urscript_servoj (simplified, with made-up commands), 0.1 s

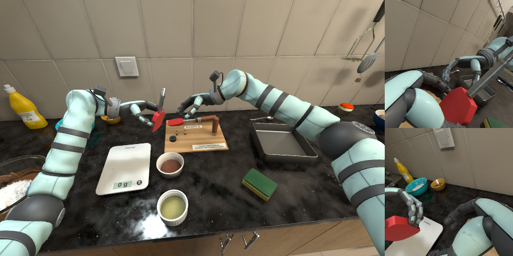R joints 80 46 -57 74 -79 64 -158, 574 -22 205, -45 74 -50, 89 36 -27, 45, tips 13 11 105, 18 68 106, 4 69 106. L joints 55 25 -4 81 122 -99 65, 538 62 216, -51 -79 -35, -86 51 10, 46, tips 8 -11 104, 18 -69 105, 3 -70 105. Torso joints 269. Base. Head -6 33. Camera 136 -9 497, 77 -8 -63, -10 -100 1
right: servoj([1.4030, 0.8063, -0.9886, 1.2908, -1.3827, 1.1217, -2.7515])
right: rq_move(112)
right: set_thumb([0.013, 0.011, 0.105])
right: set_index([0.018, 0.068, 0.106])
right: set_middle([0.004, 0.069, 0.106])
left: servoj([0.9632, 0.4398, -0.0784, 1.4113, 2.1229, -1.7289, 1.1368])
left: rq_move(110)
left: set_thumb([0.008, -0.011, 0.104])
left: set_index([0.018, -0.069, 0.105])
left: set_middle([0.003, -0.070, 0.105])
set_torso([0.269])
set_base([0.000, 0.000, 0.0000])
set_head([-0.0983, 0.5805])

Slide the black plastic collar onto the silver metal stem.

right: servoj([1.4745, 0.7719, -1.0874, 1.2618, -1.5012, 1.1019, -2.7084])
right: rq_move(111)
right: set_thumb([0.013, 0.011, 0.104])
right: set_index([0.018, 0.069, 0.105])
left: servoj([0.9684, 0.4846, -0.0727, 1.4529, 2.0139, -1.7221, 1.1208])
left: rq_move(158)
left: set_thumb([0.012, -0.041, 0.097])
left: set_index([0.017, -0.052, 0.103])
left: set_middle([0.003, -0.058, 0.103])
set_base([0.000, 0.000, 0.0001])
set_head([-0.0966, 0.5799])
